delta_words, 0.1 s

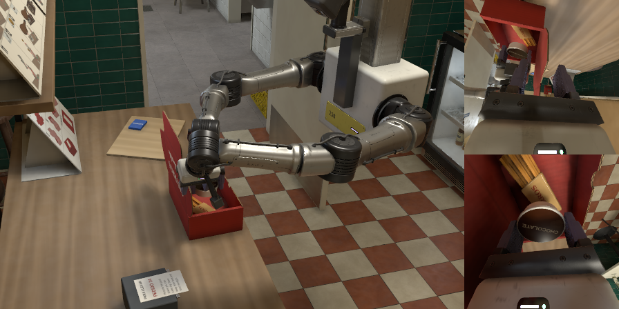R -57 898 1328, 0 100 0, 95 0 32, 72. L -80 791 1171, -17 86 48, -94 0 -33, 46. Base. Camera 1022, 1 51 86, 100 -2 0

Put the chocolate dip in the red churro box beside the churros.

R right 0 close 4 L down 1 B500500500
